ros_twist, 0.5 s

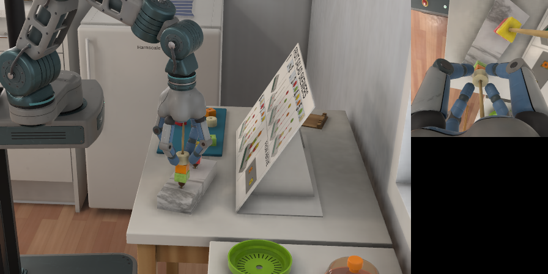R 381 -357 122, 0 0 -100, 81 -58 0, 37, tips 0 -27 157, 28 0 157, 0 29 157, -27 0 157. Base. Camera 337 -1705 810, 6 90 -43, 100 -6 2

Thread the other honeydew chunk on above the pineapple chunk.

twist: {linear: {x: -0.001, y: -0.001, z: 0.108}, angular: {x: 0.00, y: 0.00, z: 0.00}}
gripper: {position: 0.039}
thumb: {thumb_x: 0.000, thumb_y: 0.000, thumb_z: 0.000}
index: {index_x: 0.000, index_y: 0.000, index_z: 0.000}
middle: {middle_x: 0.000, middle_y: 0.002, middle_z: 0.002}
ring: {ring_x: 0.000, ring_y: 0.000, ring_z: 0.000}
cmd_vel: {linear: {x: 0.000, y: 0.000}, angular: {z: 0.000}}
